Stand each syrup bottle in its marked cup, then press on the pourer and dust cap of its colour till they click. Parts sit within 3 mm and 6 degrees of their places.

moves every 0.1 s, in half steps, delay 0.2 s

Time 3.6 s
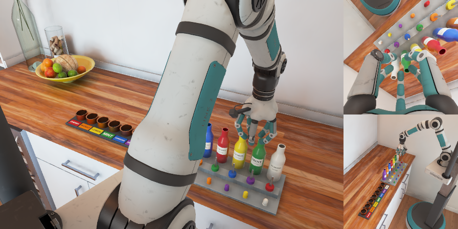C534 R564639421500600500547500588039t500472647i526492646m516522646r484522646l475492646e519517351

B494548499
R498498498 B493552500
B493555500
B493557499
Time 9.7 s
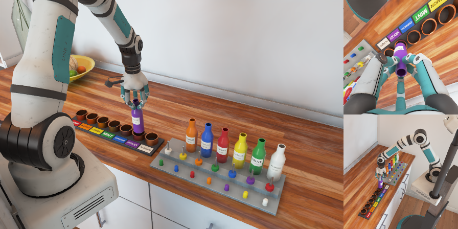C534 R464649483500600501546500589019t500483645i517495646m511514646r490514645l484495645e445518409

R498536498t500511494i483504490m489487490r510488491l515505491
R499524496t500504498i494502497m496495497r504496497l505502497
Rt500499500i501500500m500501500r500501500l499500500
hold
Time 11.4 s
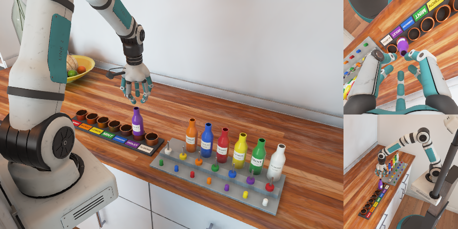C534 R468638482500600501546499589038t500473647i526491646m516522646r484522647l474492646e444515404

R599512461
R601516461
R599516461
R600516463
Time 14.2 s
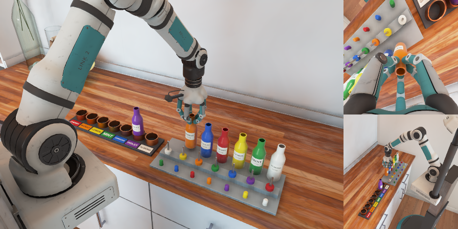C534 R518651464500600500546500589019t500482646i517495646m511514646r489514645l483495646e469523404

R426436531t500515491i480506487m487483487r513483487l521506487
R420442534
R418442534
R418444532m486484487
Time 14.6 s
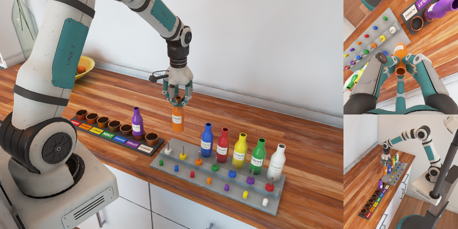C534 R504635470500600500546499589019t500482645i516495645m511513645r490514645l484495645e459516399

R418444532
R416444532
R416448534
R412458535
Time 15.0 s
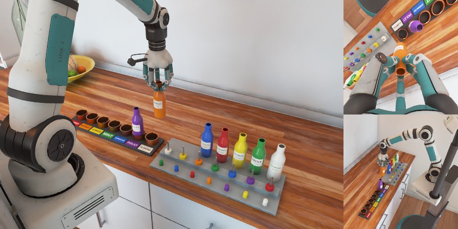C534 R486623479500600500546499589019t500482645i516495645m511514645r490514645l483495645e449512397

R408470538
R406490538
R406508538
R408524538
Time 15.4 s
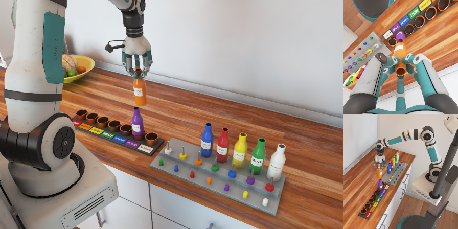C534 R466616488500600500546500589019t500482645i516495645m511514645r490514645l483495645e442511397

R410534535
R412540533
R414544533
R414544535
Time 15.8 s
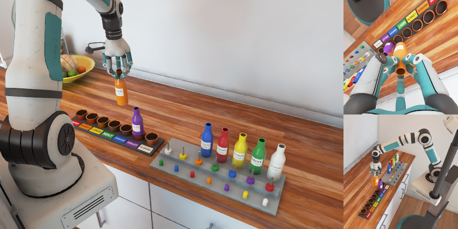C534 R443623498500600500546500589019t500482645i516495645m511514645r490514645l483495645e435515406

R414544533
R414544533r514483487l521505487
R416544534
R418548534
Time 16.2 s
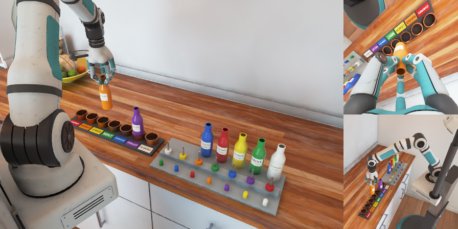C534 R427633505500600500546500589019t500482645i516495645m511514645r490514645l484495645e431520414

R423550529
R440546521
R460538514
R480520505
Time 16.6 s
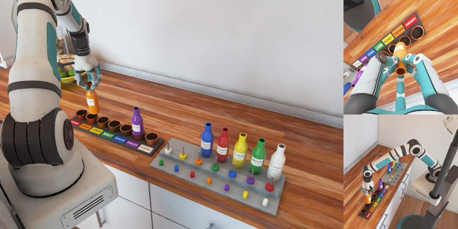C534 R409644513500600500546500589019t500482645i516495645m511514645r490514645l484494645e423530424

hold
hold
hold
R502514498
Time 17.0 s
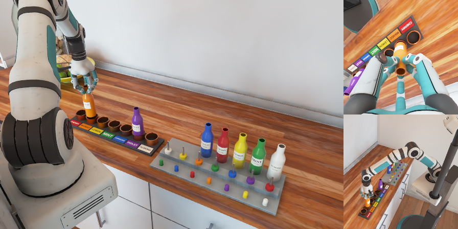C534 R405648514500600500546500589019t500482645i516495645m511514645r490514645l484494645e420534427

R502532500
R502538500
R500534498500502500500t500511494i485504491m489488491r511487490l516504490
R501522496t500504498i495502497m496496497r504495497l506501497
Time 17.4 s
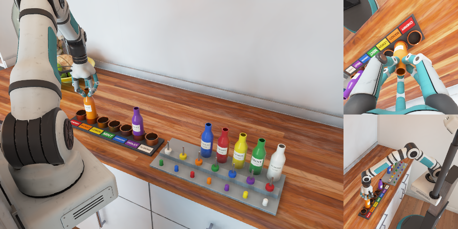C534 R406653515500600500546500589019t500482645i516495645m511514645r490514645l484494645e420536428

R499506496t500499500i501500500m501500500r500501500l499500500
hold
R499500496t500499500m500501500r500501500
Ri500500499r500501500l499500500
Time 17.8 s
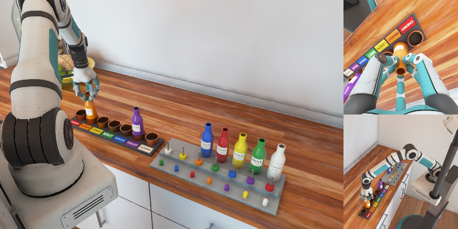C534 R406657515500600500547500588022t500481646i518495646m512515646r489515646l482494646e420538430

Rt500497500i502499500m501502500r498502500l497499500
Rt500493500i507497500m504506500r495506500l493497500
R502496498t500492500i508497500m505507500r495506500l493497500
R502476498t500495501i506498501m503505501r497505501l495498501
R501450496
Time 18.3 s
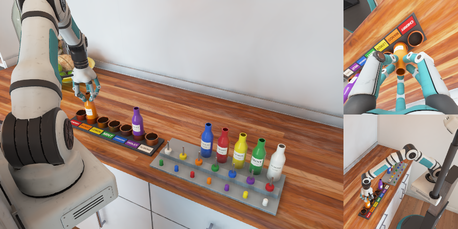C534 R406658515500600500547500588031t500476646i522493646m514518646r486519646l478493646e420538430

R503424493
R511410490
R528422484
R547446477
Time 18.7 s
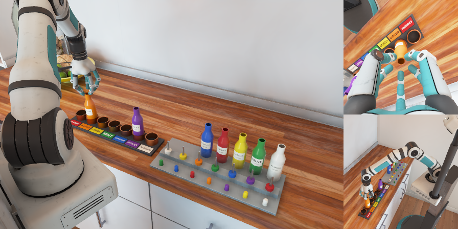C534 R406646514500600500547500588039t500472647i526491646m516522647r484522647l474491647e421534427

R570472468
R587492459
R596502454
R598504451
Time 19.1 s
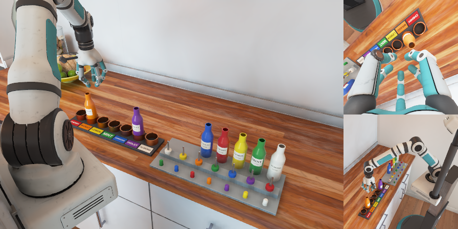C534 R419636509500600500547500588039t500472647i526491647m516522647r484523647l474491647e426525420

R596504454
R596506454
R596506454
R596504454
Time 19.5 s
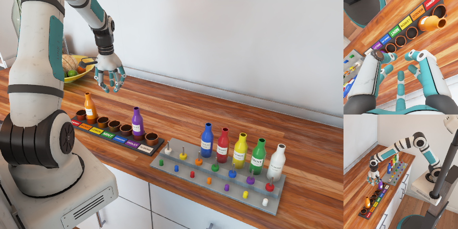C534 R440637499499600500547500588039t500472647i526491647m516522647r484523647l474491647e434520413

R596504454
R596504454
R594506454
R594506454
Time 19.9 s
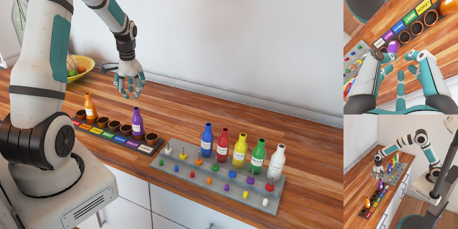C534 R461639489499600500547500588039t500472647i526491647m516522647r484523647l474491647e442517408

R596504454
R596504454
R596504454
R596506454
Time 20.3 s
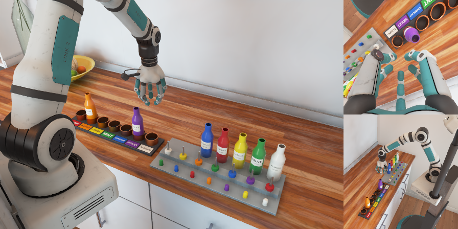C534 R483640479499600500547500588039t500472647i526491647m516522647r484523647l474491647e450516405

R596504454
R596504454
R596506454
R594506454
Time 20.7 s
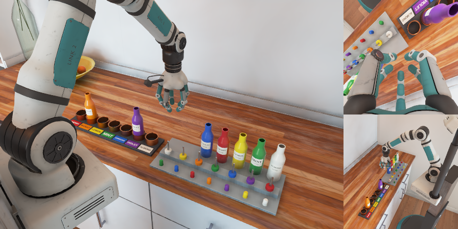C534 R504642470499600500547500588039t500472647i526491647m516522647r484523647l474491647e458517402

R593508456
R589514457
R571520463
R551522472
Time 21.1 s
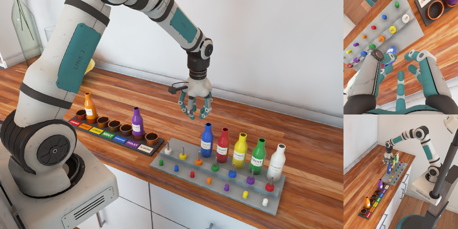C534 R525644460499600500547500588039t500472647i526491647m516522647r484523647l474491647e468520400

R526514486
hold
R499498496
hold
